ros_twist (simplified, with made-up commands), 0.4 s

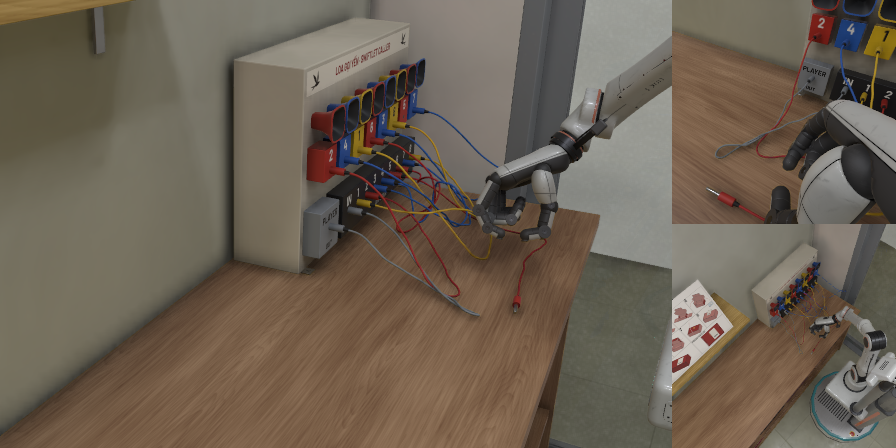R 471 -57 86, -12 46 -88, 96 28 1, 11, tips 24 43 154, 25 90 157, 9 62 105, -14 57 93, -31 55 85. Base. Camera 166 1379 684, 39 -84 -37, -90 -43 4

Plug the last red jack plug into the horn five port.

twist: {linear: {x: -0.078, y: 0.095, z: -0.076}, angular: {x: 0.01, y: 0.01, z: 0.58}}
gripper: {position: 0.011}
thumb: {thumb_x: 0.000, thumb_y: 0.000, thumb_z: 0.000}
index: {index_x: 0.000, index_y: 0.000, index_z: 0.000}
middle: {middle_x: 0.000, middle_y: 0.000, middle_z: 0.000}
ring: {ring_x: 0.000, ring_y: 0.000, ring_z: 0.000}
little: {little_x: 0.000, little_y: 0.000, little_z: 0.000}
cmd_vel: {linear: {x: 0.000, y: 0.000}, angular: {z: 0.000}}
